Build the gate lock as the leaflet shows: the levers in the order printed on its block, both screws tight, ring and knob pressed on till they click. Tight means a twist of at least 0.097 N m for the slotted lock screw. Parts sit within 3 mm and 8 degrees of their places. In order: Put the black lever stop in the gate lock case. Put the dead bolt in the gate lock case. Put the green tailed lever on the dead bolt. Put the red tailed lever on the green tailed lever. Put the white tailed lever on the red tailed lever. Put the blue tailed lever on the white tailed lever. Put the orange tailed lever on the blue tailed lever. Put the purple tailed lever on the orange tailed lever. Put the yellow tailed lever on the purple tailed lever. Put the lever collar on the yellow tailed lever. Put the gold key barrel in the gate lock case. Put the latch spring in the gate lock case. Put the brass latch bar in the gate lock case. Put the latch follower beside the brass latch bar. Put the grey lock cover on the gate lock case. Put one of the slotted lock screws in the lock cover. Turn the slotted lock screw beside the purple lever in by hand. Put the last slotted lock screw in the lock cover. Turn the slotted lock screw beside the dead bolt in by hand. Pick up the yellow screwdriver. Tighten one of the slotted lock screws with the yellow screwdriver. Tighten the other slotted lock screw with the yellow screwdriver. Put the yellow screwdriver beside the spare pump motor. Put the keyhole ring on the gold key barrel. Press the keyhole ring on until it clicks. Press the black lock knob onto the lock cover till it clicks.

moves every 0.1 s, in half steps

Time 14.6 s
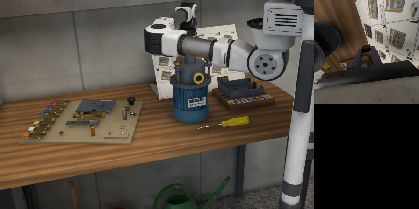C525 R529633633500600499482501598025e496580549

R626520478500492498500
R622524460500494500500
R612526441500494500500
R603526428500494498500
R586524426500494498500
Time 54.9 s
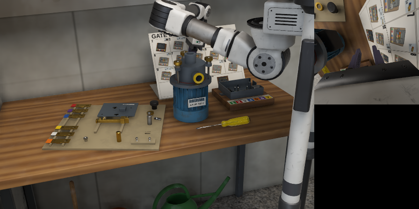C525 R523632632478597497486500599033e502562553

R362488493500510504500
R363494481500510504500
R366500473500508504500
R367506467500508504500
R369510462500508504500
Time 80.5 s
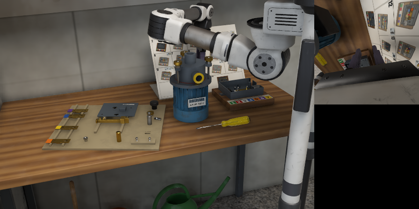C525 R534633632493600498482501598034e499570552

R367486503500508500500
R368490489502508500500
R368496474502508502500
R371500464500508502500
R374506454500506502500
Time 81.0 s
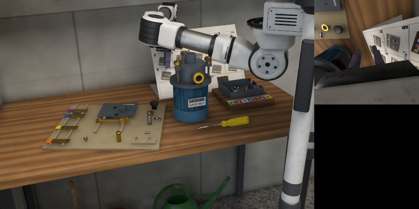C525 R499631628493600499490500600034e492570539

R377510445500506500500
R380514439500508500500
R384516436500508502500
R386518434500508502500
R386520434500508500500
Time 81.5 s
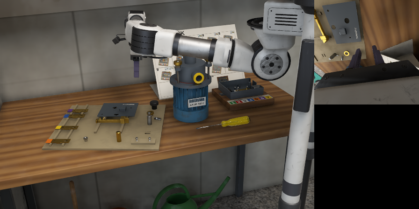C525 R467635611493600500497500600034e486574523

R386522434500506500500
R384524434498506502500
R384524436498508502500
R384522438500508500500
R382522439500508500500
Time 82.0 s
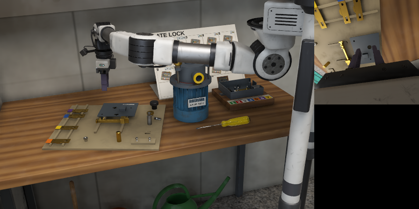C525 R436641594494600500504500600034e485579516

R387524440500508502500
R408536452500506502500
R432548465500504502500
R464552482
R487546495
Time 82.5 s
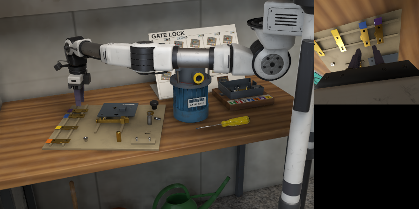C525 R415652582494600501509500600034e485587521

R500528502
hold
hold
hold
hold
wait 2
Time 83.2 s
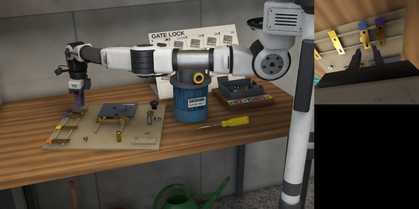C525 R415655582493600501509500600034e485588521

R500518502
R502534504
R502538504
R500530502
R500524500
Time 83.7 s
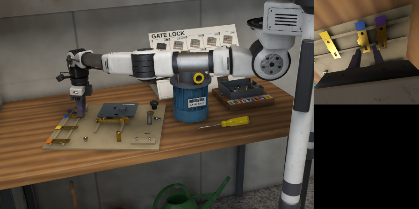C525 R415663583493600501509500600034e486592523

R500518500
R500510500
hold
R500502500500498500466
hold
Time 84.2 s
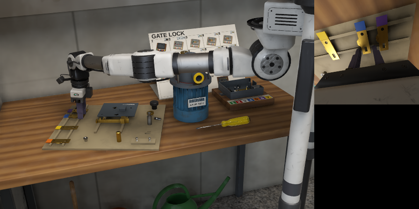C525 R415665583493600500508500600034e486593523

R500502500500500500500
hold
hold
hold
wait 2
R500484502
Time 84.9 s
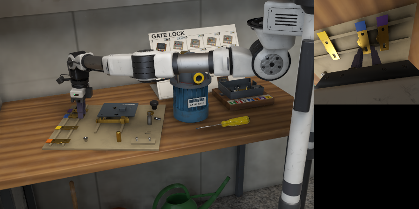C525 R415665582493600500508500600023e486593523

R502462502
R500430498
R506412501
R536412520500498500500
R571426540500496500500
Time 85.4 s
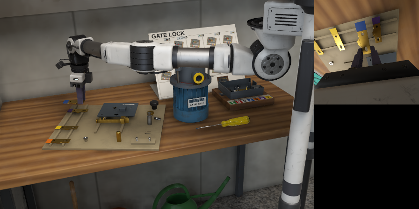C525 R418647584493600501508500600023e485584519

R599450553500494500500
R614472562500492498500
R618482567500492498500
R620482569500492498500
R620480569500492498500
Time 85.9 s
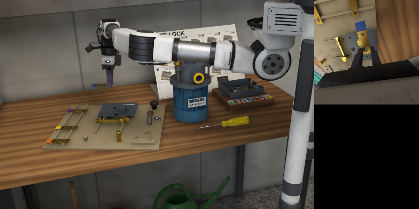C525 R447638601492600500501500600023e485576518

R620480569500492498500e506494540
R620482569500494498500e509492547
R618486567500494500500
R620486565500492500500
R624488561500492498500
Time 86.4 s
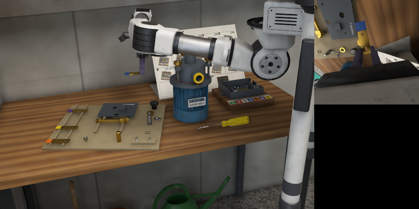C525 R479633619492600499494500600023e488573530

R625492554500492498500
R626494550502494500500
R631498542502494500500
R634502531500492500500
R635508519500492498500
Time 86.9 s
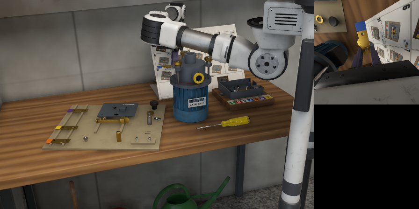C525 R514632631492600499487500599023e495570545

R636512507500494498500
R634516495500494498500
R633518487500494500500
R632520477500494500500
R631522469500494500500
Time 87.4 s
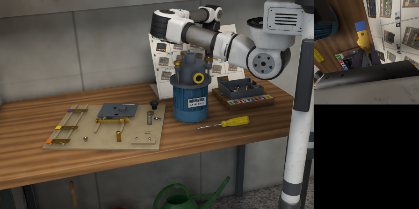C525 R550637630493600499481500598023e502570558

R631522461500494498500
R628522457500494498500
R618522459500494498500
R602520462498494500500e539516544
R571520472e530518533
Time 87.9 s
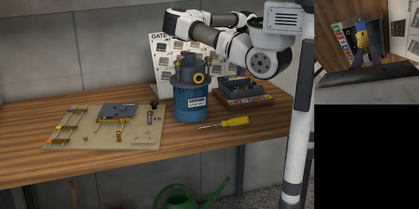C525 R582642620493600498476500597023e513572570

R542520483500498498500e520510520
R517512494e507506507
hold
R500500500
hold
hold
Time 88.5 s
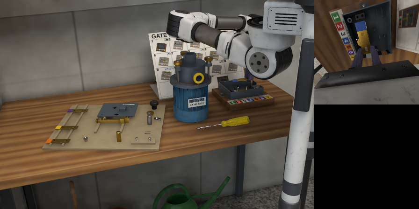C525 R588645618494600498475500597023e515574572

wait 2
R498502500500500502500
R498506500
R500510500498500502500
R502512500
R500510500500500502500
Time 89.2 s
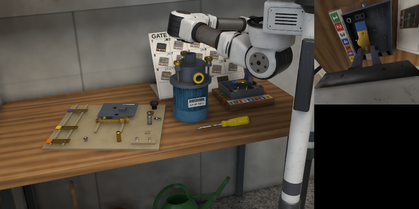C525 R588647618492600497475501597023e516574573

R500510500
R500510500
R500512500
R500510500
R500510500
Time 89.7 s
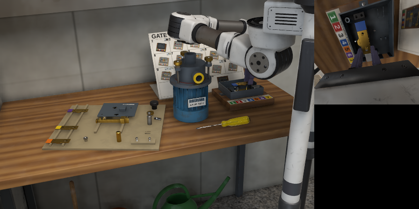C525 R588650618492600498475500597023e516576574

R500510500
R500512500
R500510500
R500510500
R500510500
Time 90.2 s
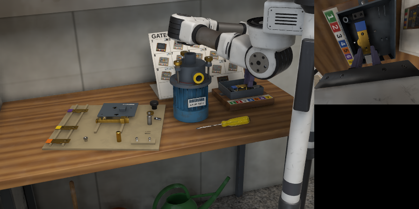C525 R588653618492600498475500597023e516577574

R500512500
R500510500
R500510500
R500510500
R500510500
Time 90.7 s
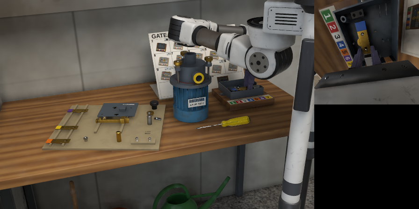C525 R588656618492600498475500597023e517579574

R500508500
hold
hold
R500502500500500500510
R500502500500500500506
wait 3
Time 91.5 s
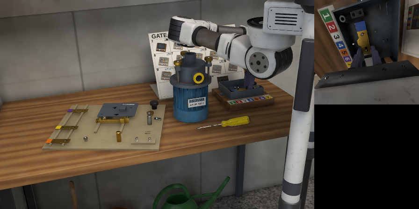C525 R588657618492600498475500597030e517579574

R500500500
hold
hold
hold
R500478500
R500452500
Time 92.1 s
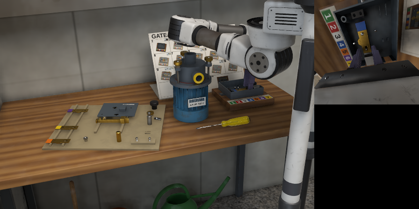C525 R588654618492600498475500597029e517578574

R498432500
R490426501500500500505
R455426509500502500500
R415428518500504498500
R390434522500504498500
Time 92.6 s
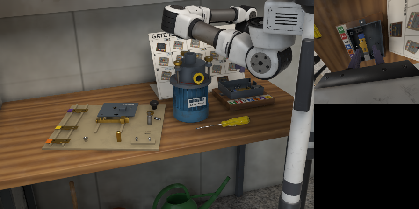C525 R575634620493600498477500597034e511569567

R382440523500504500500
R380446522500506500500
R379450518500506500500
R375456512500506500500
R374462506500506500500
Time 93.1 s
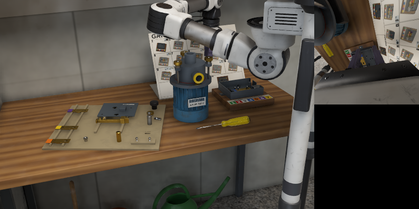C525 R542621624494600499482500598034e499564550

R371468498500506498500
R370476490500506498500
R371484478500506500500
R374492468500506500500
R377500457500506500500
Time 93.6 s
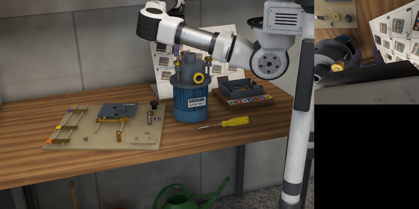C525 R508616619496600499487501599034e491564534

R377508447500506500500
R382516437500506500500
R388520430500506500500
R395524425500506500500
R399528421500506500500e488530425
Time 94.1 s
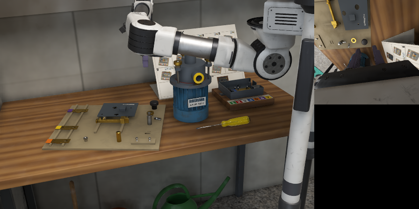C525 R478621600496600500493500600034e486569513

R402532414500506500500e492530424
R406532412500506500500
R407532410500506500500
R409532410500506498500
R409534408500506498500
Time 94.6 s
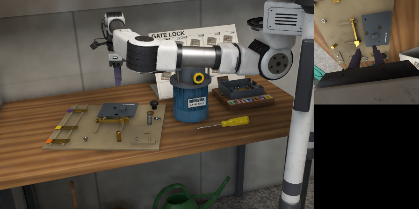C525 R453630576498600500499500600034e485576494

R409534408
R411534407498504500500
R411532407498506500500
R409532408500506500500
R407532408500506500500
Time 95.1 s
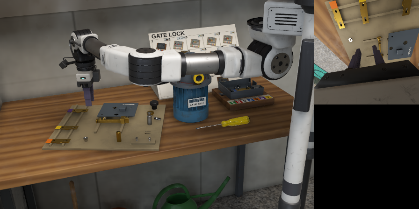C525 R429639551499600500504500600034e487581483

R407532410500506500500
R412532415500506500500
R428544430500504500500
R448554449498504500500
R473554475
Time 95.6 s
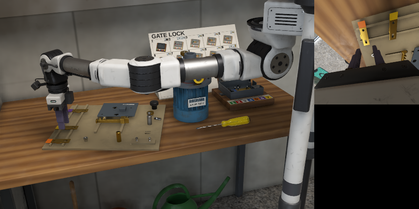C525 R410651532501600500509500600034e486587484

R491548495
R500528502500500502500
hold
R500500502
hold
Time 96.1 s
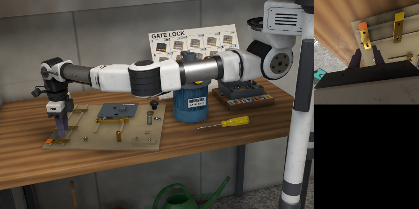C525 R410656532500600500509500600034e486590485

hold
hold
hold
R502516502
R504532504
R506538503
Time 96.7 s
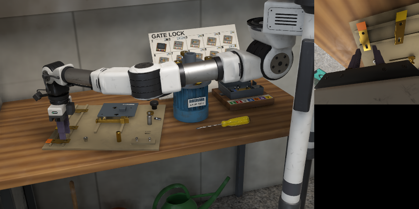C525 R410660533500600500509500600034e486592485

R504530502500498500500
R502524500
R500518500
R500510500
hold
hold
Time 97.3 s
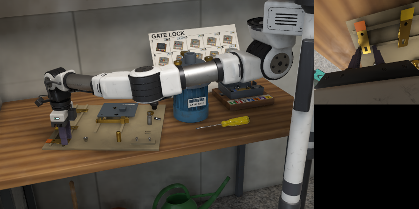C525 R411664533500600500508500600034e486595485

R500502500500500500466
hold
hold
hold
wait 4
R500486500
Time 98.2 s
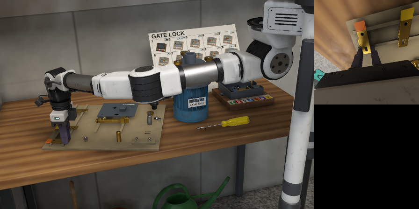C525 R411664533499600500508500600023e486595485

R500466500
R500436500
R507416505
R529414529
R557424556500496498500
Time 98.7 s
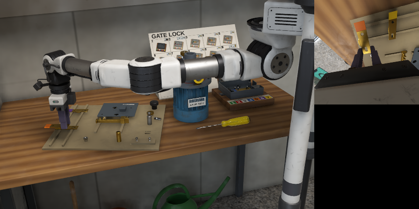C525 R413648535499600500508500600023e487586483

R577446578500494498500e502476496
R586462589e502488500
R591472594502496500500
R591472596502494500500
R591474596500494498500
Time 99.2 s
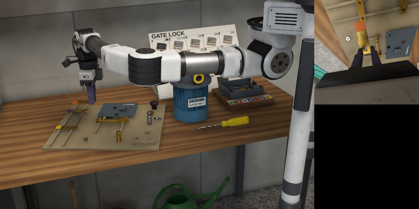C525 R436637559499600500503500600023e486581484

R591474596500494498500
R591472596500494498500
R591470594500494500500
R593468592502494500500
R595470590502494498500
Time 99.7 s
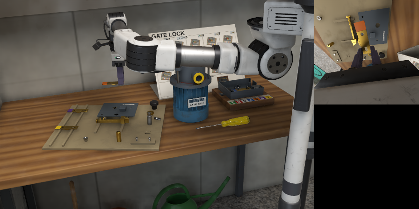C525 R460629584499600500497500600023e485576498

R594468588500496498500
R598468588500496500500
R602470583500494500500
R603472579502494500500
R607474573502494500500
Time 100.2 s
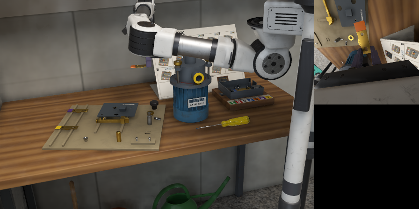C525 R486621607499600500492500600023e486570518

R612478568500494500500
R618482561500494498500
R621488553500494498500
R625496542500494500500
R628504532502494500500
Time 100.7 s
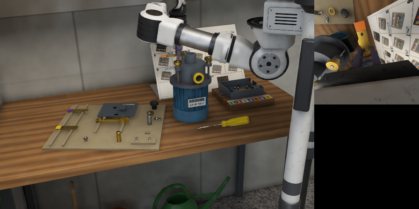C525 R518617623499600499486501599023e492566537

R629514522502494500500
R630524510500494498500
R629534500500494498500
R626542492500494500500e528516553
R621550484500494500500
